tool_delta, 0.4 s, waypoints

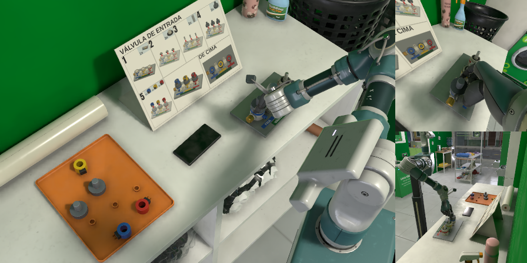R 205 1148 938, -35 91 20, 51 2 86, 26, tips 11 19 124, 16 75 126, 6 45 63, -11 43 56, -22 42 51. Base. Camera 2127, 0 81 58, 100 -1 0

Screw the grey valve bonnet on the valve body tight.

R499500499501500499501t501499500i500501500m500499500r500500500l501499501 B500500500
